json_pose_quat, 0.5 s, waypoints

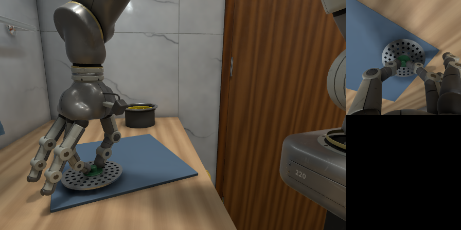R 469 -290 51, 3 -4 -100, 86 51 0, 11, tips 0 -17 176, 30 105 171, 0 17 178, -30 105 171. Base. Camera 463 189 262, -34 -91 -23, -94 35 0
{"arm": {"position": [0.469, -0.290, 0.051], "rotation": [0.022, 0.493, 0.870, -0.012], "gripper": 0.011, "thumb": [0.000, -0.017, 0.176], "index": [0.030, 0.105, 0.171], "middle": [0.000, 0.017, 0.178], "ring": [-0.030, 0.105, 0.171]}, "base": [0.000, 0.000, 0.000]}

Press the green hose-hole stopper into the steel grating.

{"arm": {"position": [0.469, -0.290, 0.033], "rotation": [0.023, 0.493, 0.870, -0.014], "gripper": 0.000, "thumb": [0.000, -0.012, 0.174], "middle": [0.000, 0.009, 0.175]}}
